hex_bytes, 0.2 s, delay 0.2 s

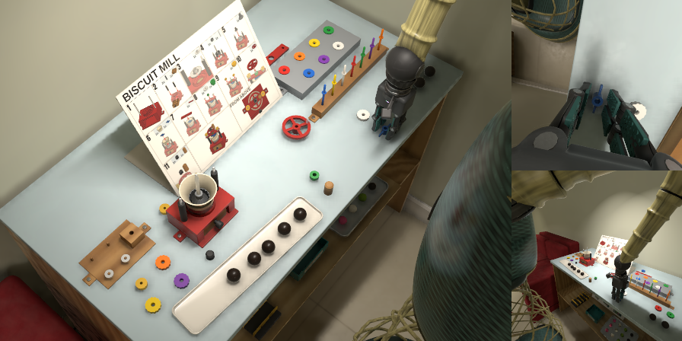R 343 1234 985, 0 100 0, -74 0 68, 30. Base. Camera 2062, 0 83 56, 100 0 0

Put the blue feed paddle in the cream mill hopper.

7FB800809800800800BAB800800800
